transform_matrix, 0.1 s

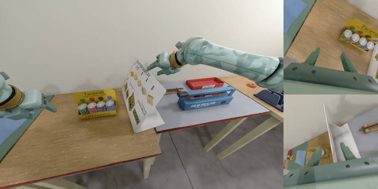R 612 -92 1145, 58 53 -62, 23 -84 -50, 61. L 420 375 1072, 39 17 -90, 38 -93 -1, 67. Base. Camera 160 -4 1363, 77 -4 -64, -5 -100 0
right matrix: 0.778 0.233 0.583 0.612 -0.147 -0.836 0.529 -0.092 0.610 -0.498 -0.616 1.145; gripper: 0.061
left matrix: 0.840 0.378 0.389 0.420 0.337 -0.926 0.172 0.375 0.425 -0.014 -0.905 1.072; gripper: 0.067
base: 0.000 0.000 0.000

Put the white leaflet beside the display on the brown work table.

right matrix: 0.776 0.233 0.587 0.611 -0.150 -0.835 0.529 -0.093 0.613 -0.499 -0.613 1.145
left matrix: 0.869 0.337 0.363 0.388 0.306 -0.942 0.141 0.420 0.389 -0.012 -0.921 1.081
